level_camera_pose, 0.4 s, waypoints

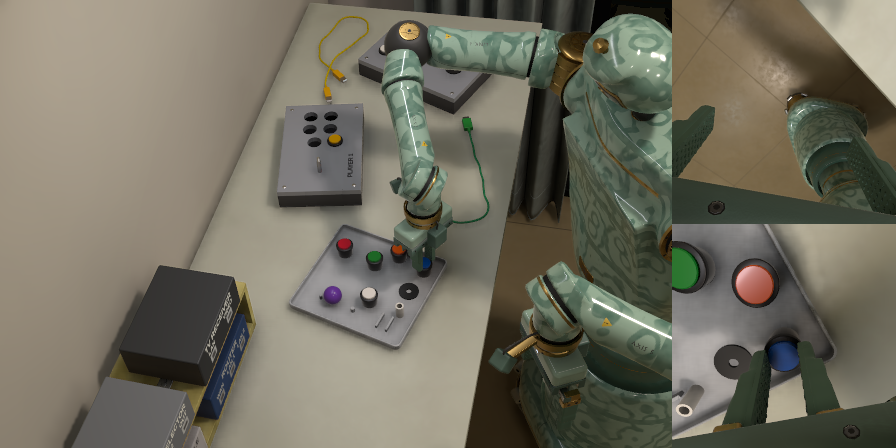R 57 1381 1110, 0 100 -1, 72 1 69, 24. L 206 1158 690, 0 100 0, -26 0 97, 110. Base. Camera 1426, -6 75 66, 100 8 0
R514845528500600499572501569024 L552789422500600500474500597110 B500500500

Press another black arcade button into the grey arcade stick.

R513838529500600499572501569014
